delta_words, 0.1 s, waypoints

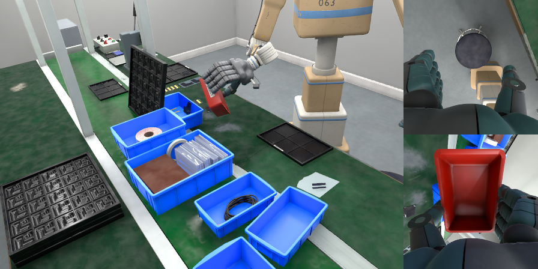R 10 605 1290, -87 46 -19, -29 -78 -55, 109, tips 0 -71 180, 43 64 183, 14 64 183, -14 64 183, -43 64 183. L 776 659 986, 0 100 0, -99 0 11, 156, tips 0 97 180, 43 -93 183, 14 -93 183, -14 -93 183, -43 -93 183. Camera 1617, -5 54 84, 100 9 0

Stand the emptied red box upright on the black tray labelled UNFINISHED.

R right 42 down 19 near 31 tipnear 3 tipright 11 close 15t500516501i500492500m500492500r500492500l500492500 L right 0 tipaway 0
